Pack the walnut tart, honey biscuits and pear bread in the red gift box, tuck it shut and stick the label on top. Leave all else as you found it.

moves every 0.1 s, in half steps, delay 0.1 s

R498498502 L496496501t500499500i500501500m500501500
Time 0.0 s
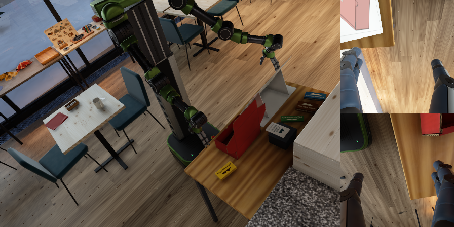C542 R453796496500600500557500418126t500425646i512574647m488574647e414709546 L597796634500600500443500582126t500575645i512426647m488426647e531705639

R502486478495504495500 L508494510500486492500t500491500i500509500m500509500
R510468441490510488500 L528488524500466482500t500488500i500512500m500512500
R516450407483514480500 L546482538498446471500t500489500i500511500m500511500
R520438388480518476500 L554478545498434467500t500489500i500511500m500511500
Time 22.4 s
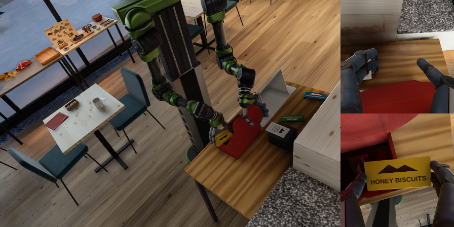C542 R490783482509595471419490442115t500434647i512566648m488566647e412728550 L539748468532576443416495447074t500546645i512455647m488455647e519729590

R595542629504472478500
R567536597
R537524558
R515510527501494494500
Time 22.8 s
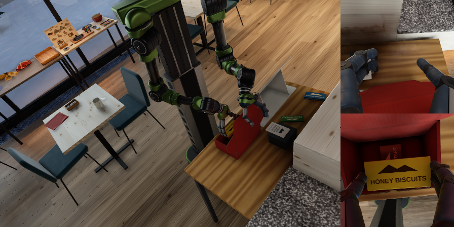C542 R504788500521594474427498432115t500434647i512566648m488566647e407727549 L539748468532576443416495447074t500546645i512455647m488455647e519729590

hold
hold
R500500502500500498500
hold
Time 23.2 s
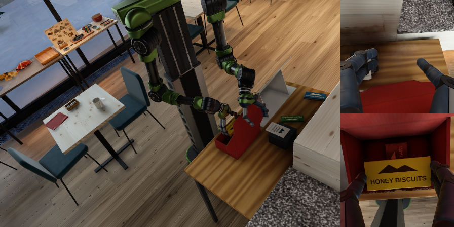C542 R506789502523594475428500431115t500434647i512566648m488566647e406727548 L539748468532576443416495447074t500546645i512455647m488455647e519729590

hold
R512510490496500497500
R524526480495500495500
R527548477493500493500
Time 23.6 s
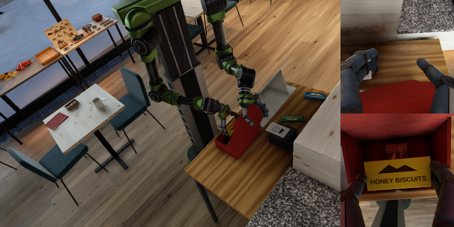C542 R506790501524594474428500431115t500434647i512566648m488566647e406727548 L539748468532576443416495447074t500546645i512455647m488455647e519729590

R522564482
R512572490
R505572495
R500562500
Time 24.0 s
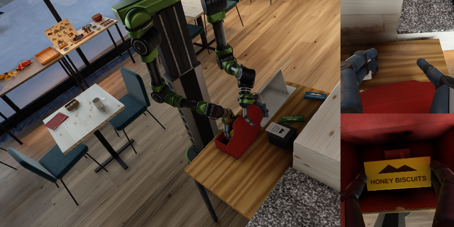C542 R510799498527592472428500431115t500434647i512566648m488566647e410728546 L539748468532576443416495447074t500546645i512455647m488455647e519729590

R498550502498500500500t500512502i500490502m500489502
R500532502t500504501i500497501m500496501
R500518502t500499500i500501500m500501500
Rt500498500i500502500m500502500
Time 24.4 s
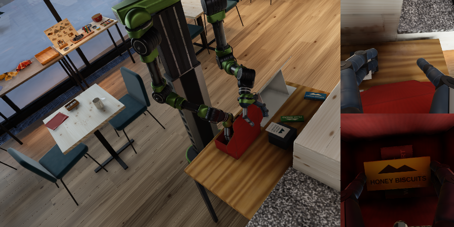C542 R510807498527592472428500431116t500433646i512566647m488566647e412729545 L539748468532576443416495447074t500546645i512455647m488455647e519729590

Ri500502500m500502500
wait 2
Ri500499500
hold
R500494502 L506498501503502496500t500495500i500504500m500504500
R499470504502498498500 L546496493511510476500i500503500m500503500
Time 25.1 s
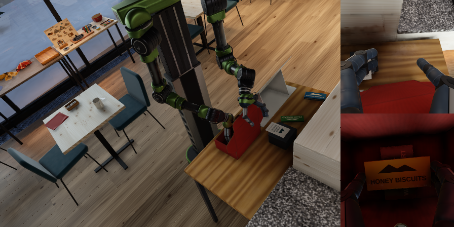C542 R510808498527592472428500431120t500431646i512568647m488569647e413729544 L539748468532576443416495447074t500546645i512455647m488455647e519729590

R497438504505498497500 L590494487519522453500t500497500i500503500m500503500
R495404497507496493500t500499500 L620502489530534439500t500495500i500504500m500504500
R485384485510494492500t500498500i500502500m500501500 L625516496537544434500t500489499i500509499m500509499
R459388459507498497500t500498500 L619534507545550436500t500500501i500501500m500501500
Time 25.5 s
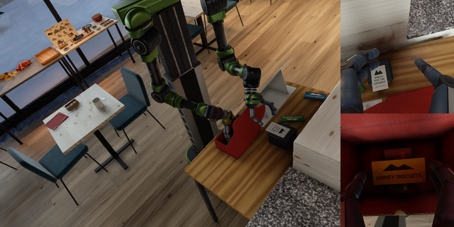C542 R510799498529592474429503430121t500431646i512568647m488569647e411728546 L552748466542573446412520457064t500540645i512460647m488460646e520729584

R431408435503504505500t500498500m500501500 L611550518548554440500t500503500
R405442414501516515500m500501500 L600562528552558445500
R391470401500526520500i500501500 L591572534552560451500
R387488392500536522500 L584578541553564457500t500501500
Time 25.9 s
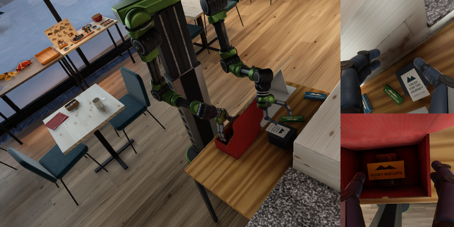C542 R500785488527593476427504432125t500428646i512570647m488571647e410728550 L569755468551571450416554492064t500541645i512460647m488460646e525727576

R388496384498540522500 L579584546556566464500
R392496377498544520500 L573584551559568471500
R397492374497546518500 L568584556560570477500
R404486367495550513500 L565580564560572485500
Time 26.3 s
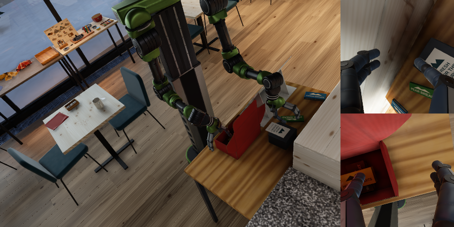C542 R485784473514595473416496446126t500428646i512571647m488571647e415728551 L580767474549574453431565531064t500542645i512460647m488460646e529726572

R413482371495550507500 L561578571558574493500
R438484402495538503500 L558572579559574499500
R463490442495524503500 L552568586560574508500
L549562591558572514500
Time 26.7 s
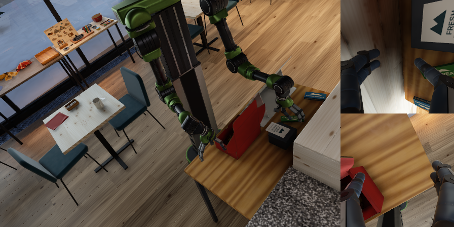C542 R470782452502595469405492469126t500428646i512571647m488571647e420729545 L591781486535586463459550577065t500542645i512460647m488460646e534724568

R495498493498504502500 L544558598557572519500
R498498500 L541552604556572525500
L534550607555572533500
L526552605548572538500
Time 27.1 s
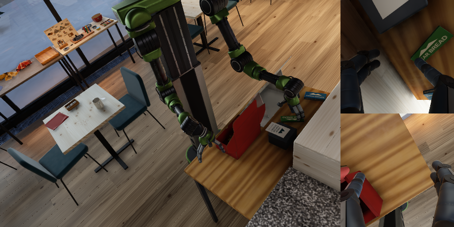C542 R469782450500595468404490472126t500428646i512571647m488571647e421729544 L598790501514597481490521597065t500542645i512460647m488460646e540721564

L518552597541568541500
L508540571528552532500
L502522543
hold
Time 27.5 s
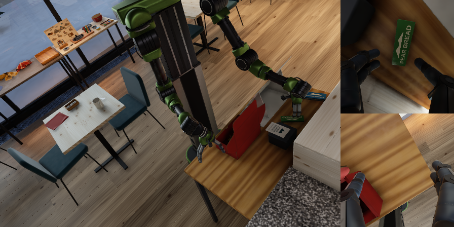C542 R469782450500595468404490472126t500428646i512571647m488571647e421729544 L601798515492600500521501598065t500542645i512460647m488460646e547718561

hold
hold
hold
hold
hold
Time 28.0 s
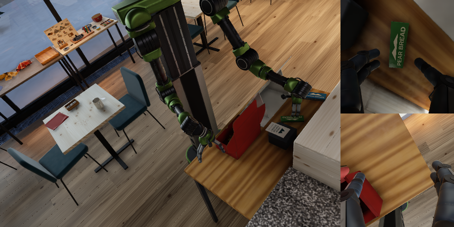C542 R469782450500595468404490472126t500428646i512571647m488571647e421729544 L600798516490599503525500597065t500542645i512460647m488460646e548718560

L496528501
L493556503
L491574504
L491576504
L491566504
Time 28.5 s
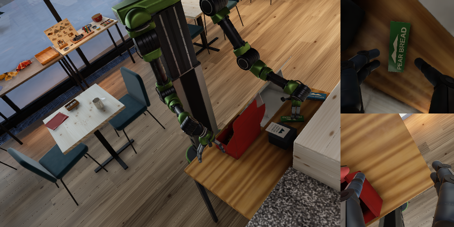C542 R469782450500595468404490472126t500428646i512571647m488571647e421729544 L600805516490599503525500597065t500542645i512460647m488460646e549716558

L491558504t500496500i500504500m500504500
L493538503t500488500i500512500m500512500
L496522501t500488500i500512500m500512500
Lt500488500i500512500m500512500
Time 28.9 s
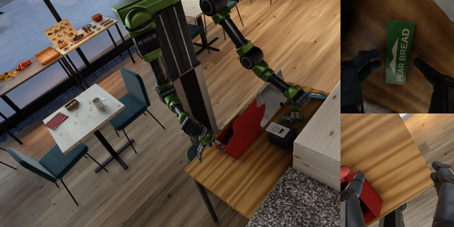C542 R469782450500595468404490472126t500428646i512571647m488571647e421729544 L599815517490599503525500597057t500538646i512463647m488463647e553712553

Lt500498500i500501500m500501500
Lt500495499i500504499m500504499
Lt500490497i500507498m500507498
Lt500488497i500509498m500509498
hold
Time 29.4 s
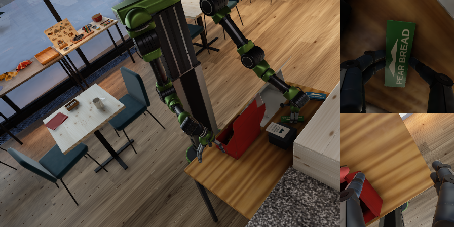C542 R469782450500595468404490472126t500428646i512571647m488571647e421729544 L599816516490599502525500597041t500530645i512471646m488471646e554711552

Lt500488497i500510498m500510498
hold
hold
hold
hold
L497496504
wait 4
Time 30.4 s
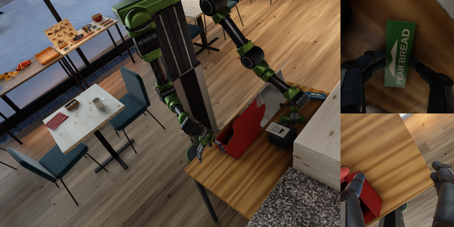C542 R469782450500595468404490472126t500428646i512571647m488571647e421729544 L599816517490599503525500597040t500529645i512472646m488472646e554711553

L500478500498494498500
L502460498499486496500
L507444493495468493500
L513438488492450488500
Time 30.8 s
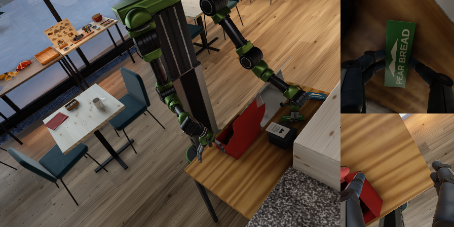C542 R469782450500595468404490472126t500428646i512571647m488571647e421729544 L599813516491600502521500598040t500529645i512472646m488472646e552713554

L520438480489432484500
L527440475485420481500
L531444469482412480500
L531446469480408480500
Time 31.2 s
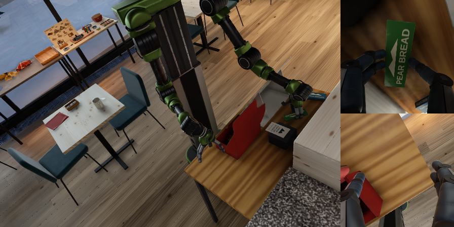C542 R469782450500595468404490472126t500428646i512571647m488571647e421729544 L602805513499600495492505600040t500529645i512472646m488472646e550716558

L525444464477408483500
L518440459476408485500
L506436448473408491500
L488432436472410497500
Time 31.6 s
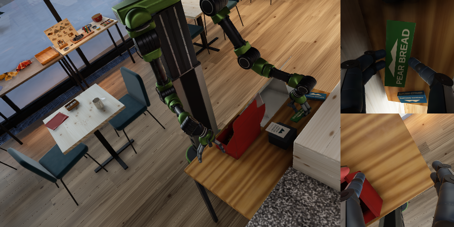C542 R469782450500595468404490472126t500428646i512571647m488571647e421729544 L607795507515598486443520580040t500529645i512472646m488472646e550717561

L460426423471410504500
L434420412471414513500
L413410405472420517500
L398400407476430518500
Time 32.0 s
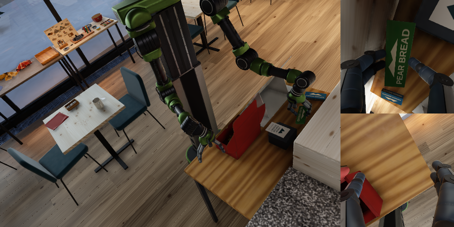C542 R469782450500595468404490472126t500428646i512571647m488571647e421729544 L602784494522596480413528541040t500529645i512472646m488472646e547718562

L389392413480442518500
L385384420482452517500
L383380430482460517500
L382378438484466519500
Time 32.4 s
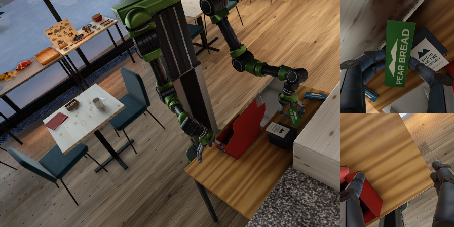C542 R469782450500595468404490472126t500428646i512571647m488571647e421729544 L588770482521595477404524512040t500529645i512472646m488472646e542720562

L380376448484472519500
L378374456484478519500
L374374465484482519500
L372374475486486522500
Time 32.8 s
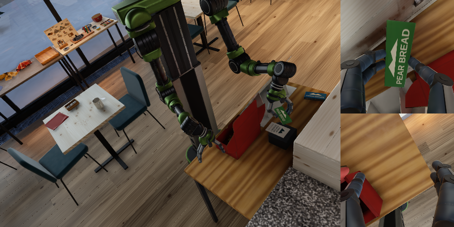C542 R469782450500595468404490472126t500428646i512571647m488571647e421729544 L569752473516595473401515494040t500529645i512472646m488472646e537721561

L368380486488490522500
L362388499489496524500
L352406516491502525500
L345430531497508526500
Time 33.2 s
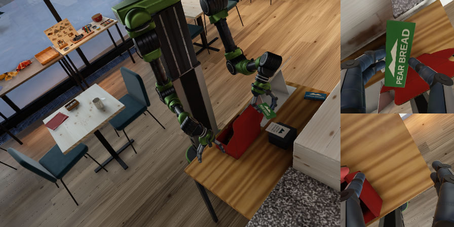C542 R469782450500595468404490472126t500428646i512571647m488571647e421729544 L547731469507594466401502487040t500529645i512472646m488472646e533721560

L340460546501514525500
L339488560507518526500
L343516571511520525500
L350540576515520525500
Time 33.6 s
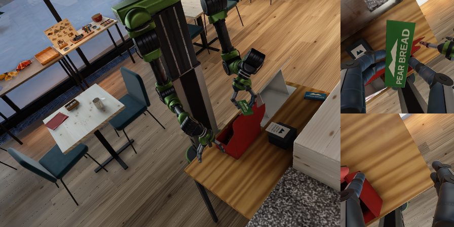C542 R469782450500595468404490472126t500428646i512571647m488571647e421729544 L522725476492594467401489493040t500529645i512472646m488472646e527723563

L366568580520512522500
L385594579527500520500
L412624574530484512500
L440646566532470504500
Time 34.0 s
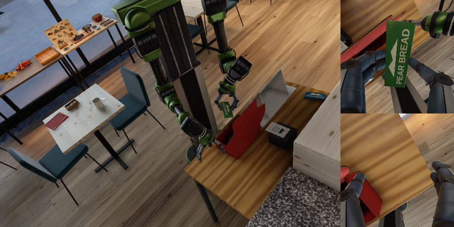C542 R469782450500595468404490472126t500428646i512571647m488571647e421729544 L501735488480596478402479496040t500529645i512472646m488472646e521727574

L468660557532456494500
L490668549527448487500
L515670540522438482500
L536668534515432476500
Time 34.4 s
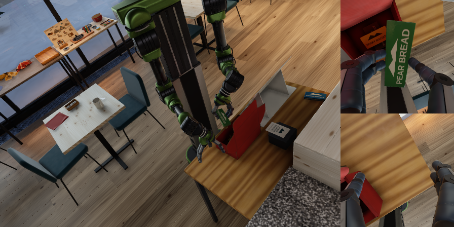C542 R469782450500595468404490472126t500428646i512571647m488571647e421729544 L496760496486599491406484471040t500529645i512472646m488472646e518729588

L560664524507426473500
L572650516500428471500
L561608510494446476500
L540560506495468485500
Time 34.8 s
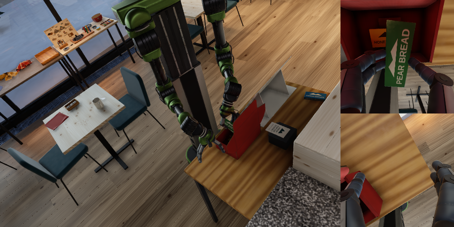C542 R469782450500595468404490472126t500428646i512571647m488571647e421729544 L504784499502600494422498438040t500529645i512472646m488472646e518729599

hold
L506506501
hold
hold
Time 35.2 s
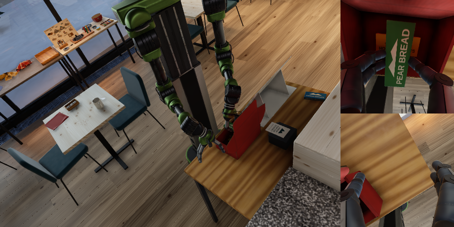C542 R469782450500595468404490472126t500428646i512571647m488571647e421729544 L508790500507599493428500431040t500529645i512472646m488472646e518729602

L507518493
L513538488
L515554487
L510560492
